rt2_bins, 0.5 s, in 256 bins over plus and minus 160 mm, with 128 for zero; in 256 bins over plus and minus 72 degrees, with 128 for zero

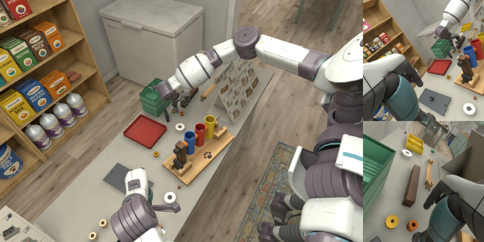R 786 -181 871, 0 0 -100, -21 -98 0, 39, tips 21 17 153, 21 99 155, 9 54 93. L 532 429 1153, 14 -14 -98, -77 61 -20, 46, tips 21 -12 153, 21 -103 155, 9 -54 92. Base. Camera 208 632 1907, 38 -53 -76, -85 -53 -6

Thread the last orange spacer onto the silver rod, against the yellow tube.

0 131 129 95 128 128 128 197 128 131 128 128 122 128 128 128 128 128 128 128 128 128 128 157 128 128 128 128 128 128 128 128 128 128 128 128
